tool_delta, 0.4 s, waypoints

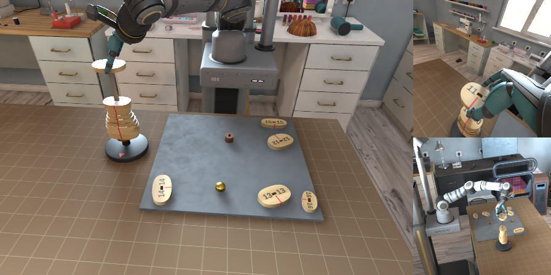R -237 271 639, -49 87 -9, -18 0 98, 36, tips 12 5 104, 13 71 105, 5 38 53. Base. Camera 549, 1 62 79, 100 -1 0

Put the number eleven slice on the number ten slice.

R494500510500500500485t501517499i501484498m500500500 B500500500
